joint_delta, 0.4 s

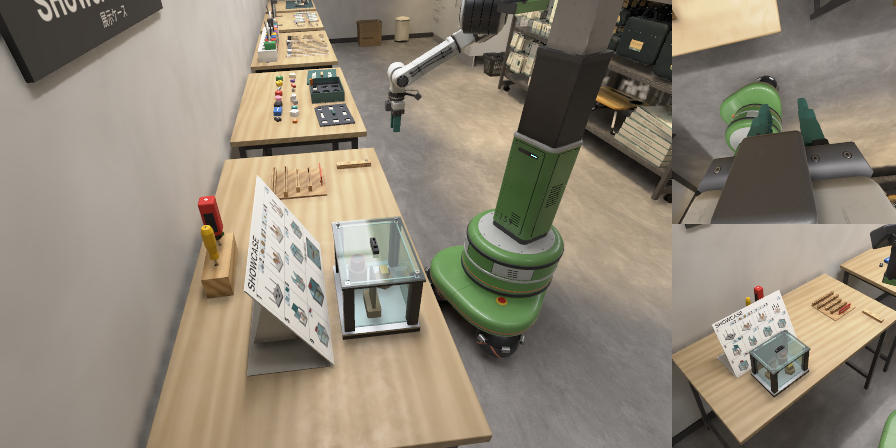R joints 141 78 -127 107 65 -60 -3, 284 -451 94, -1 0 -100, -34 -94 0, 39. Torso joints 592. Base. Camera 1186 866 768, -33 -73 -60, -90 44 -4

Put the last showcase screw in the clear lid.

R500500500501499500501500 B537516500
